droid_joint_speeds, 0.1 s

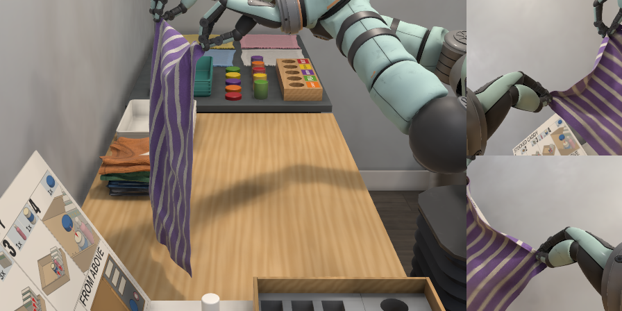R joints 104 47 -53 71 79 -46 35, 722 -33 440, 56 36 -74, 62 41 67, 0, tips 16 39 103, 18 48 105, 4 43 103. L joints 103 63 -52 107 66 -98 96, 629 166 439, 67 3 -74, -74 -4 -67, 0, tips 14 -42 101, 18 -45 105, 5 -42 103. Torso joints 190. Base. Camera 592 1101 662, 0 -92 -40, -100 0 0

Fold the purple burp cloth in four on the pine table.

[0.03, -0.09, -0.03, -0.11, -0.01, 0.00, -0.03, 1.00, 0.000, 0.000, 0.000, 0.000, 0.000, 0.000, 0.000, 0.000, 0.000, -0.06, 0.05, 0.02, -0.02, -0.03, 0.11, -0.06, 1.00, 0.000, 0.000, 0.000, 0.000, 0.000, 0.000, 0.000, 0.000, 0.000, 0.000, -0.130, -0.228, -0.01]
